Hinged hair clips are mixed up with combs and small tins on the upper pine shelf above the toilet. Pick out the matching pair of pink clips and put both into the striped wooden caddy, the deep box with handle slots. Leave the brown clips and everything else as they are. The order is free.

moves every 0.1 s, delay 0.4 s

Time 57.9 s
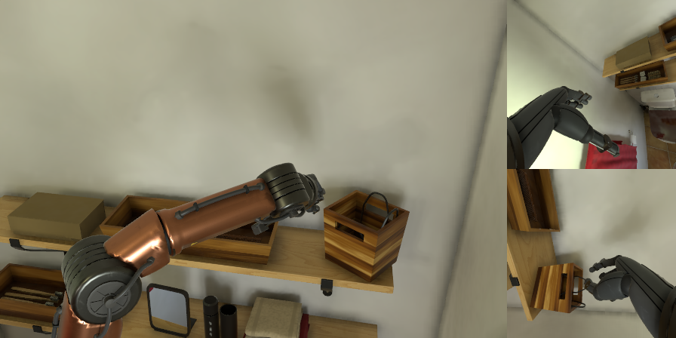C526 R533626457554581525494473596000t515546598i517579605m505534554r492532549e447610385 L362593415499600500554500416081t513510603i518411604m503411605r489410602e364612358

hold
hold
Rt500499500
hold
hold
Rt500499500
hold
hold
Rt501502499
hold
Rt500501500
hold
hold
hold
Rt500501499
Rt500500499
done
